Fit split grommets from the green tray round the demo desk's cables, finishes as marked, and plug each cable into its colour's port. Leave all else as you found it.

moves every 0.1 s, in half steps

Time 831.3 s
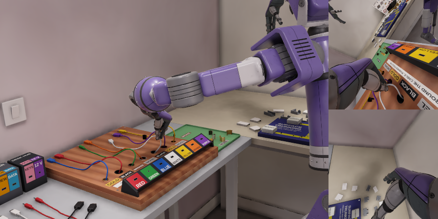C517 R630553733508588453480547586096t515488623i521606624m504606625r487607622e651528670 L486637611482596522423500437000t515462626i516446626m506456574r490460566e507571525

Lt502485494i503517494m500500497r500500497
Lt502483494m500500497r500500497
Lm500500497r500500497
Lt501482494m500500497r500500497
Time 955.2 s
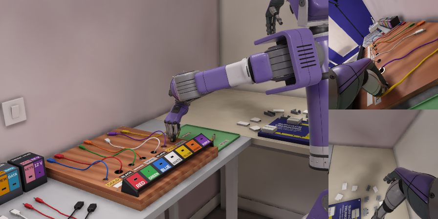C517 R630553733508588453480547586096t515488623i521606624m504606625r487607622e652528670 L500648632500600500557500582000t515464624i516442625m507456571r490460564e514582582

L498490501500508500500t500505500i499495500m500500502
L497484503499530503500m499500502
L495486504497556503500t500501500m499500502
L495490504496570506500m500500502
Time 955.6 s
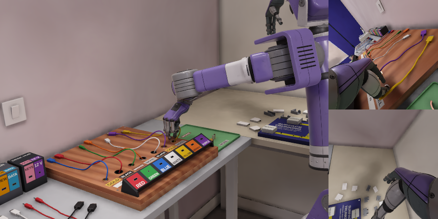C517 R630553733508588453480547586096t515488623i521606624m504606625r487607622e652527670 L499645633497600499578503562005t515467624i515439625m506456573r490460566e512580579

L495494504498570505500e478476463
L495496504499570507500
L495496504500572506500i500501500
L495496504500572506500
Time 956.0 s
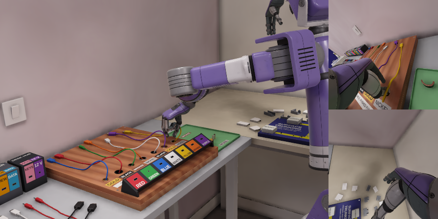C517 R630553733508588453480547586096t515488623i521606624m504606625r487607622e652527670 L498644634492600501599508514005t515467624i515439625m507456574r490460566e508575569

L495496504502570506500e483478442
L495496504502572506500
L494494502504568505500
L494496500504564505500
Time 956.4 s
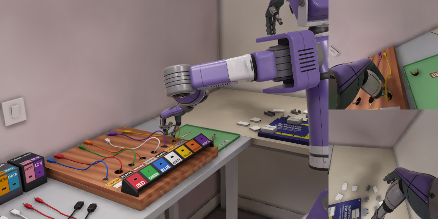C517 R630553733508588453480547586096t515488623i521606624m504606625r487607622e652527670 L497643635490599508590513457004t515467624i516439625m507456574r490460566e504571553

L494496502504556505500
L496498502503540503500
L498500501503524501500
L498500501502512499500
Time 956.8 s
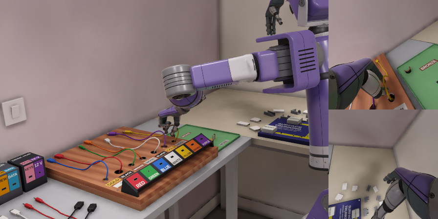C517 R630553733508588453480547586096t515488623i521606624m504606625r487607622e652527670 L496643636490599512578515440004t515467624i516439625m507456574r490460566e504570547

hold
hold
hold
L498490501498496496500e498488505
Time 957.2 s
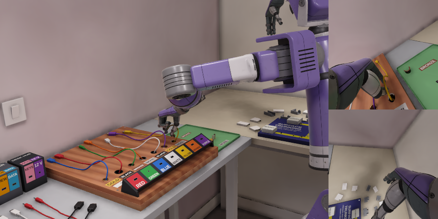C517 R630553733508588453480547586096t515488623i521606624m504606625r487607622e652527670 L496642636491599512578515439004t515467624i516439625m507456574r490460566e504570546

L500476500497492493500
L509458496494484485500
L520450490492474482500
L538474482495468483500
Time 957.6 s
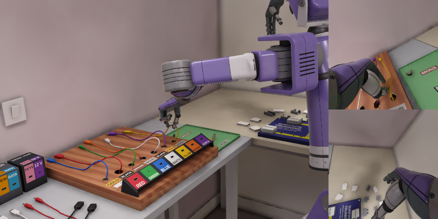C517 R630553733508588453480547586096t515488623i521606624m504606625r487607622e652527670 L499634634500600508587504451004t515467624i516439625m507456574r490460566e503566547

L550508475499464487500
L534530484502472495500
L513536495501484497500
L502528499e501506513
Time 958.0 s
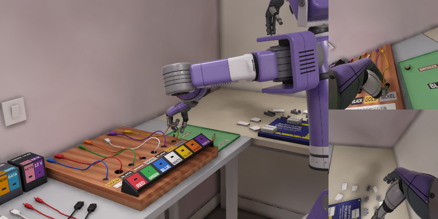C517 R630553733508588453480547586096t515488623i521606624m504606625r487607622e652528670 L506640631503600509594499467004t515467624i516439625m507456574r490460566e504569550

L499516498500498500500
hold
L500502500
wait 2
Lt500498500i500501500
Lt500496500i500504500
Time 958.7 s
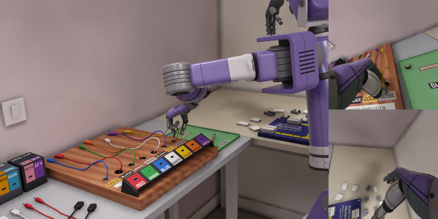C517 R630553733508588453480547586096t515488623i521606624m504606625r487607622e652528670 L505641631503600509595500468003t515466624i516440625m507456574r490460566e504569551

Lt500496500
Lt500496500i500504500
Lt500496500i500504500
Lt500496500i500504500
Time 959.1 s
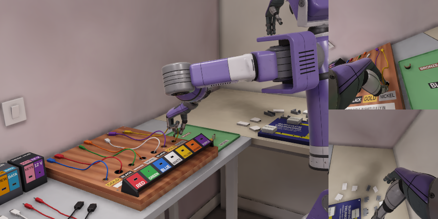C517 R630553733508588453480547586096t515488623i521606624m504606625r487607622e652528670 L505641631503600509595500468000t515462624i516444626m507456574r490460566e504569551

Lt500496500i501505500
Lt500495500i501506499
Lt500493499i501507498
Lt500495499i500504499
